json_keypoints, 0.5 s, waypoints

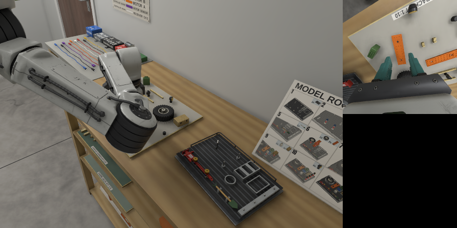R 680 -10 80, 0 0 -100, 23 97 0, 46. Base. Camera 270 -661 649, 55 58 -60, 74 -67 3
{"arm": {"points": [679.7, -9.3, 199.5, 672.2, -41.8, 79.6, 687.8, 22.7, 79.5]}, "base": [0.0, 0.0, 0.000]}

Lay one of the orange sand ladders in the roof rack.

{"arm": {"points": [679.0, -8.9, 148.3, 671.5, -41.5, 28.3, 687.0, 23.0, 28.2]}, "base": [0.0, -0.1, 0.000]}
